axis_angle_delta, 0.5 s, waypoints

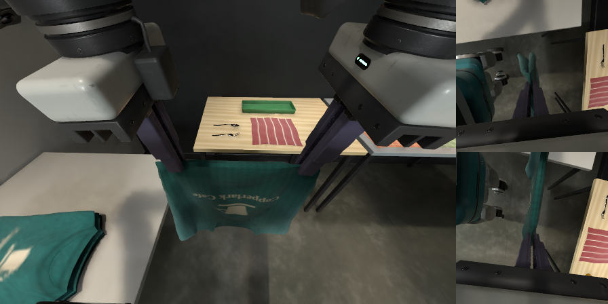R 322 -109 387, 12 7 -99, 99 4 12, 6. L 314 104 386, 13 -6 -99, 99 4 12, 6. Base. Camera 152 6 573, 71 5 -70, 7 -100 0

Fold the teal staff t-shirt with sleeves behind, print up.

right position: 0.0 0.0 0.0; rotation: 0.04 -1.00 0.00 0.5; gripper: 0.7
left position: -0.1 0.0 0.0; rotation: 0.27 -0.89 -0.37 0.1; gripper: 0.7
base: -14.8 0.0 0.0
